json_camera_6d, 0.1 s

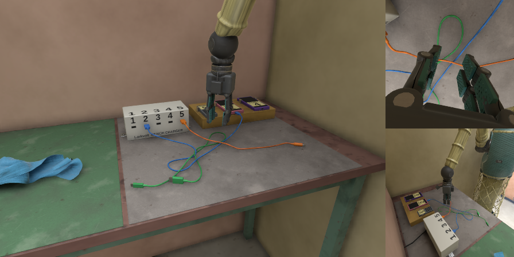R 86 -38 796, -1 90 43, 92 18 -36, 40. Camera 394, -1 -91 -42
{"arm": {"position": [0.086, -0.038, 0.796], "rotation": [0.402, -0.387, 0.830, 0.916, 0.182, -0.358], "gripper": 0.040}}

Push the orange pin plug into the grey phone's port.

{"arm": {"position": [0.139, -0.036, 0.788], "rotation": [0.671, -0.317, 0.670, 0.741, 0.289, -0.606], "gripper": 0.040}}
